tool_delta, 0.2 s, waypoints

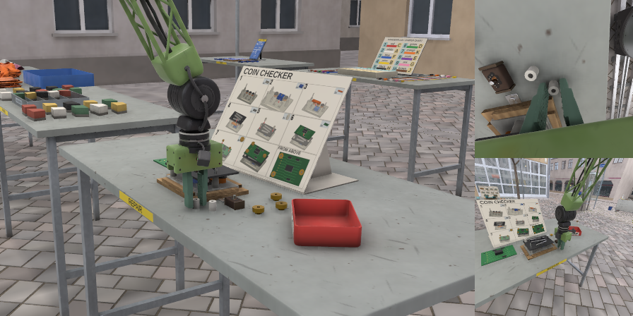R -89 393 1153, 0 100 0, -84 0 -53, 21. Base. Camera 1245, 0 24 97, 100 0 0

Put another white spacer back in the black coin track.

R500500500500500500486
